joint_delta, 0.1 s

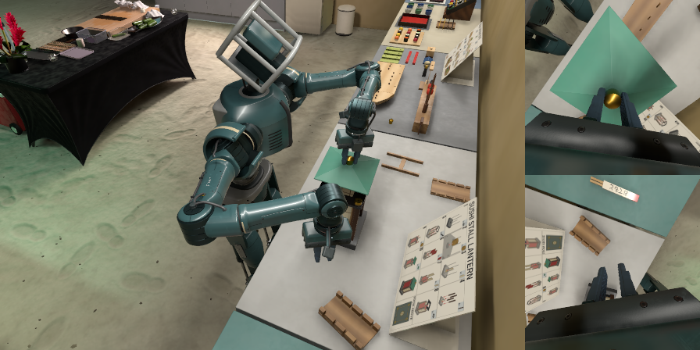R joints 123 75 -111 107 -79 98 -90, 399 -388 320, -1 1 -100, -86 -51 0, 21. L joints 102 17 -85 103 106 -99 -154, 370 14 329, -4 5 -100, 88 48 -1, 27. Torso joints 482. Base. Camera 502 -935 1086, -33 67 -66, 91 41 -4

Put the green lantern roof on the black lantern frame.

R501500500500501501500500 L498465482472500510502473 B500500500
